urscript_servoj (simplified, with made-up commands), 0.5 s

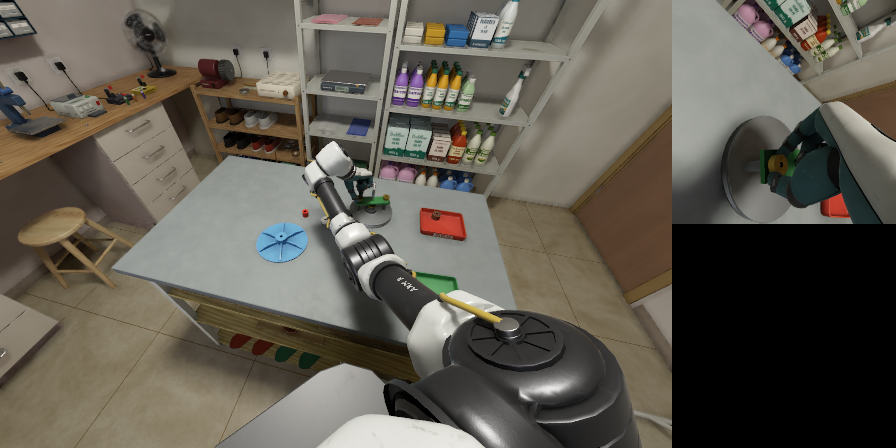R joints 48 14 53 -29 -89 45, 569 -473 919, -26 -13 -96, 46 -89 0, 8, tips 14 30 124, 15 61 125, 6 44 72, -10 40 63, -21 39 57. Torso joints 358. Base. Head -33 45. Camera 77 -49 1460, 57 -38 -73, -54 -84 2
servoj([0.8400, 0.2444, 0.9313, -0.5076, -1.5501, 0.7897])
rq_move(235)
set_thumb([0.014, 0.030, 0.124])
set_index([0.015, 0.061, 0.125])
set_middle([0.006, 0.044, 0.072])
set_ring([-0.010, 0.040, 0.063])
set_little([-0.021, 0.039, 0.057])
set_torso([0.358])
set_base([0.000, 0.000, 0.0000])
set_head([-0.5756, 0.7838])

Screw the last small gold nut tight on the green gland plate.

servoj([0.9630, 0.2364, 0.7154, -0.5345, -1.6542, 1.2533])
rq_move(255)
set_thumb([0.019, 0.047, 0.118])
set_index([0.018, 0.044, 0.119])
set_middle([0.006, 0.044, 0.066])
set_ring([-0.010, 0.040, 0.058])
set_little([-0.021, 0.039, 0.054])
